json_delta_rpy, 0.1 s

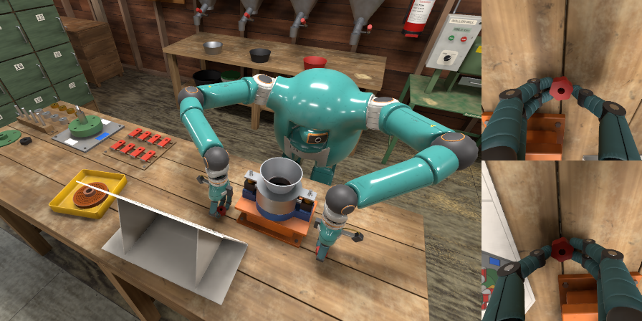R 564 -175 22, -1 0 -100, -100 0 1, 25, tips 0 -23 145, 12 20 146, -12 20 146. L 564 173 22, 1 0 -100, 100 0 1, 25, tips 0 22 145, 12 -21 146, -12 -19 146. Base. Camera 1025 134 726, -68 -34 -66, -44 90 -1

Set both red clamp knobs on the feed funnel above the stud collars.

{"right": {"position": {"x": 0.0, "y": -0.1, "z": 6.5}, "grip": 0.08, "thumb": {"thumb_x": 0.0, "thumb_y": 1.8, "thumb_z": -1.1}, "index": {"index_x": 0.0, "index_y": -2.0, "index_z": -1.0}, "middle": {"middle_x": 0.0, "middle_y": -1.6, "middle_z": -0.7}}, "left": {"position": {"x": 0.0, "y": 0.0, "z": 6.0}, "grip": 0.08}}
